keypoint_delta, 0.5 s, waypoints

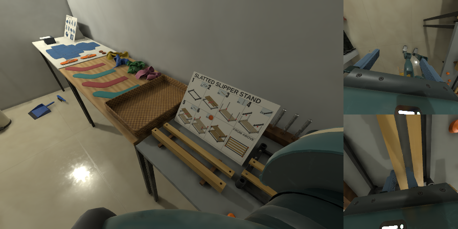R 403 543 248, -1 100 0, -70 -1 -72, 27. L -447 264 113, 0 100 0, 90 0 43, 110. Base. Camera 1417, 0 67 74, 100 0 0

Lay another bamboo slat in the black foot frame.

R499526503495500490509500506 L500500500 B500500500
